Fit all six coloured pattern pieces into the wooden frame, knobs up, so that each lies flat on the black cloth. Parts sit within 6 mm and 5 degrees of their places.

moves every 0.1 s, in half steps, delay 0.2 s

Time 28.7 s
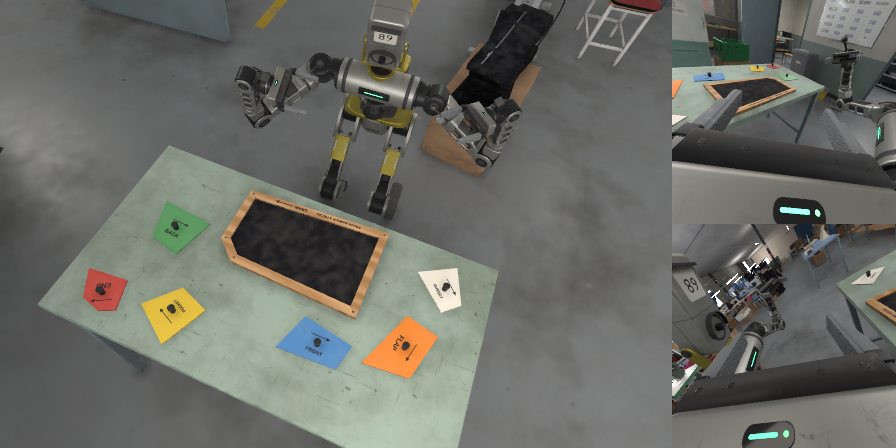C558 R498751522597507476475536410110e447814563 L608757502407507465465503594110e668824535

hold
R500494500 L500494500
R500482500e500482500 L500480500e500482500
R500466500e501464502 L500464500e498466501
R500454500e500454500 L500454500e500454500
R500450500e499450496 L500452500e504450499
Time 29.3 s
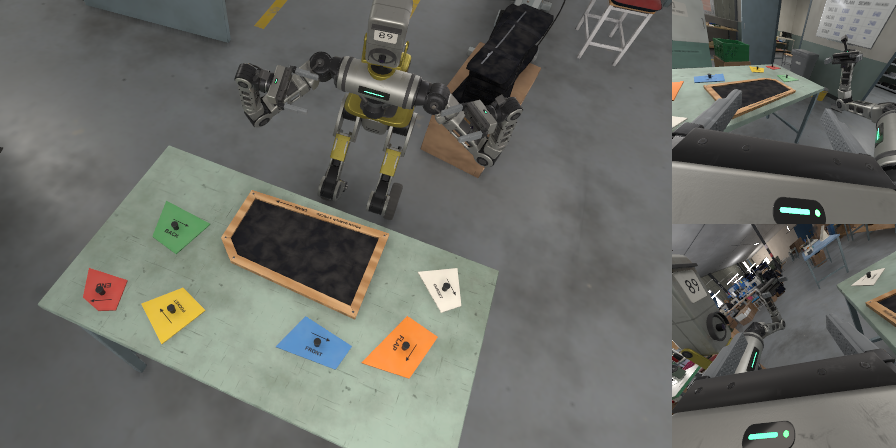C558 R498746522597507476475536410110e447809563 L608753502407507465465503594110e668819535

R500450500e499452496 L500452500e504452499
R500458500e500458500 L500458500e500460500
R500474500e502472506 L500472500e492474502
hold
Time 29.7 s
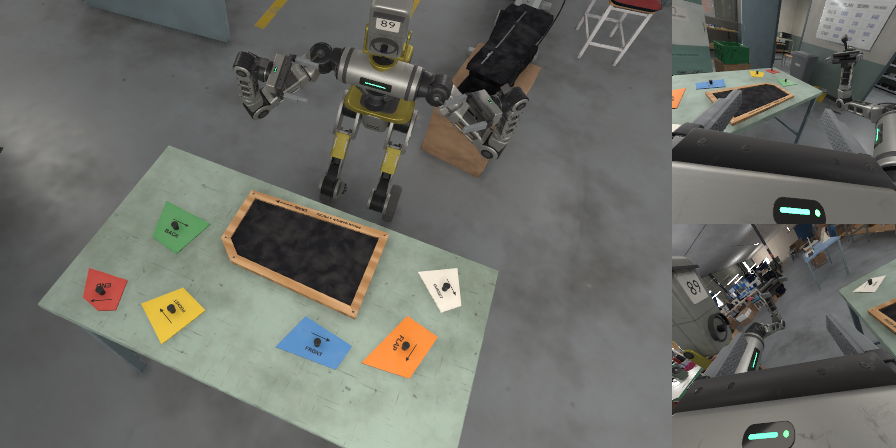C558 R498736522597507476475536410110e447799562 L608742502407507465465503594110e669809534

hold
hold
hold
R500498500
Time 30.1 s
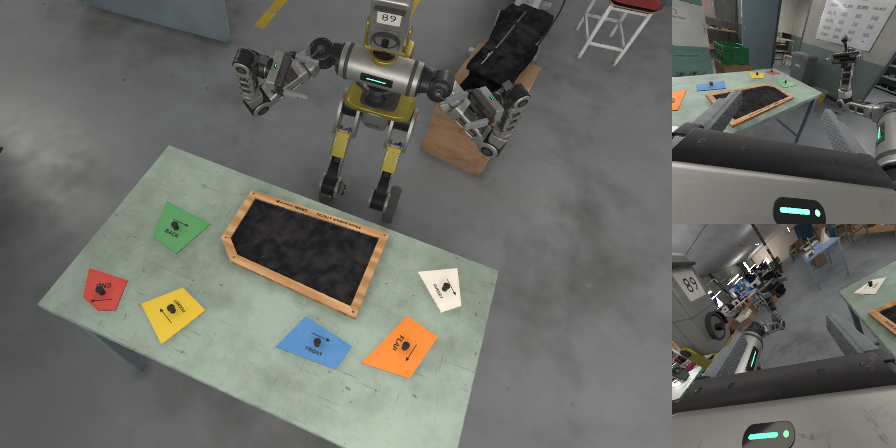C558 R498735522597507476475536410110e447798563 L608741502407507465465503594110e668808535

B501500499
B509500495
B521500487
B534499479
B544499472
